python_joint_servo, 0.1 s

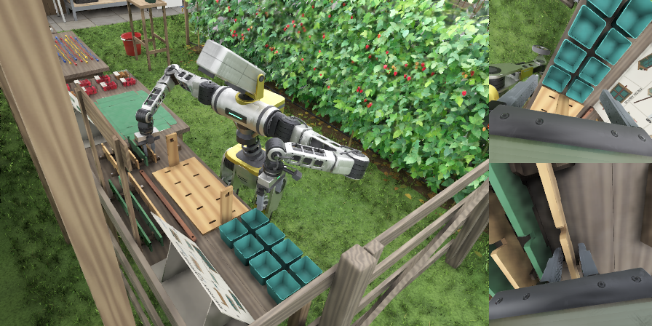R joints 100 103 -125 120 -105 70 -57, 262 -440 37, -1 0 -100, -98 22 1, 28. L joints 107 87 -87 132 104 -104 -38, 291 330 245, 0 0 -100, 100 10 0, 110. Torso joints 465. Base. Camera 1059 843 1105, -61 -50 -61, -66 75 4
right.servo_j([1.753, 1.790, -2.177, 2.091, -1.829, 1.229, -0.995])
right.gripper.move(0.028)
left.servo_j([1.869, 1.519, -1.525, 2.295, 1.816, -1.811, -0.667])
left.gripper.move(0.110)
torso.move(0.465)
base.move(0.000, 0.000, 0.000)

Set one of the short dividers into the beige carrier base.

right.servo_j([1.753, 1.788, -2.182, 2.091, -1.831, 1.224, -0.992])
left.servo_j([1.867, 1.520, -1.526, 2.296, 1.815, -1.809, -0.668])
